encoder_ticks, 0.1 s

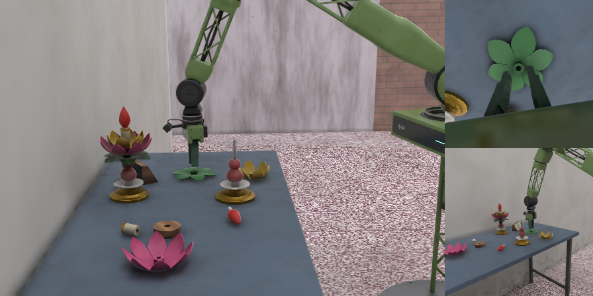R joints 19 52 105 0 23 -18, 810 -258 794, 0 0 -100, -2 -100 0, 31. Torso joints 678. Base. Camera 1171 1495 1333, -24 -93 -26, -97 26 -2
2264,2644,3245,2053,2304,1839,31,678,0,0,2048

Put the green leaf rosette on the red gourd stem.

2264,2658,3244,2053,2289,1839,31,678,0,0,2048
